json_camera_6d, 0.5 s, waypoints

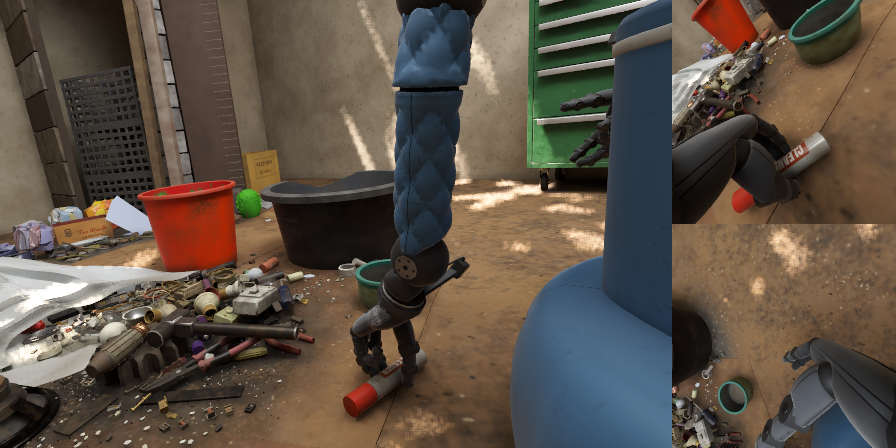R 458 -174 743, -87 48 16, 49 74 46, 96, tips 17 -13 122, 29 106 123, 6 107 125, -13 40 66. L 88 230 601, 19 97 12, 64 -3 -76, 40, tips 17 -19 123, 26 -75 124, 6 -75 124, -13 -40 67. Camera 398, -10 -97 -24
{"right": {"position": [0.458, -0.174, 0.743], "rotation": [-0.098, -0.472, 0.876, 0.492, 0.742, 0.455], "gripper": 0.096, "thumb": [0.017, -0.013, 0.122], "index": [0.029, 0.106, 0.123], "middle": [0.006, 0.107, 0.125], "ring": [-0.013, 0.040, 0.066]}, "left": {"position": [0.088, 0.230, 0.601], "rotation": [0.739, -0.228, 0.633, 0.645, -0.032, -0.764], "gripper": 0.040, "thumb": [0.017, -0.019, 0.123], "index": [0.026, -0.075, 0.124], "middle": [0.006, -0.075, 0.124], "ring": [-0.013, -0.040, 0.067]}}

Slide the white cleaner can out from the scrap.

{"right": {"position": [0.458, -0.174, 0.743], "rotation": [-0.096, -0.471, 0.877, 0.493, 0.743, 0.453], "gripper": 0.096, "thumb": [0.017, -0.013, 0.122], "index": [0.029, 0.106, 0.124], "middle": [0.006, 0.107, 0.125], "ring": [-0.013, 0.040, 0.066]}, "left": {"position": [0.088, 0.230, 0.602], "rotation": [0.739, -0.229, 0.633, 0.645, -0.032, -0.764], "gripper": 0.024, "thumb": [0.017, -0.027, 0.123], "index": [0.026, -0.067, 0.124], "middle": [0.006, -0.065, 0.124], "ring": [-0.013, -0.040, 0.067]}}
